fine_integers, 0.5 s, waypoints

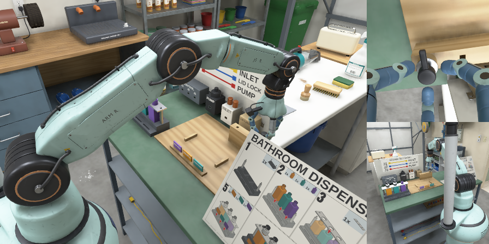R 599 -266 126, -1 0 -100, 79 61 -1, 40, tips 0 -28 146, 24 14 147, -24 14 147. Base. Camera -121 -491 679, 63 51 -59, 63 -78 1
59895,-26614,12585,-13871,-28129,107,4000,0,-2801,14622,2433,1400,14661,-2417,1396,14666,0,0,0

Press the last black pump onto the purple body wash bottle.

59897,-26615,12585,-13882,-28146,109,1570,0,-1582,14623,1338,745,14668,-1318,796,14666,-2,-19,0
